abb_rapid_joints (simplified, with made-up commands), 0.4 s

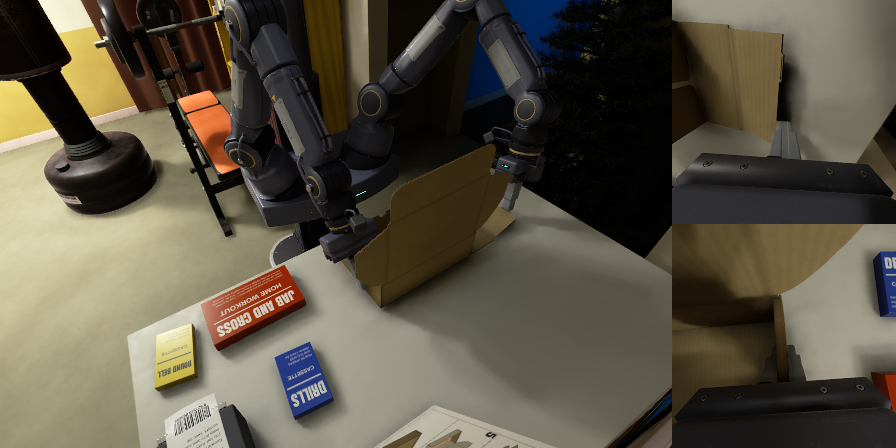R joints -47 38 -41 114 -3 9 11, 520 -117 25, 52 4 -85, 8 -100 0, 9. L joints 25 27 17 96 -18 48 4, 501 288 34, 17 -21 -96, -8 97 -23, 0. Torso joints 361. Base. Camera 905 -318 611, -67 26 -69, 44 89 -9
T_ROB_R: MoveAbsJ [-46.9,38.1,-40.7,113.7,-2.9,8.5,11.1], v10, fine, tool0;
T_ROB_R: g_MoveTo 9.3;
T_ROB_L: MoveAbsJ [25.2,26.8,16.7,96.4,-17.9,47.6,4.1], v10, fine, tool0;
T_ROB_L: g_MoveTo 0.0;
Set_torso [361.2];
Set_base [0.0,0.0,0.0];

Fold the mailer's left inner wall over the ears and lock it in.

T_ROB_R: MoveAbsJ [-47.4,39.0,-40.9,114.9,-2.7,4.9,11.7], v20, fine, tool0;
T_ROB_R: g_MoveTo 7.0;
T_ROB_L: MoveAbsJ [43.7,24.7,29.2,103.5,3.2,36.3,-15.2], v200, fine, tool0;
Set_base [0.0,0.1,0.0];
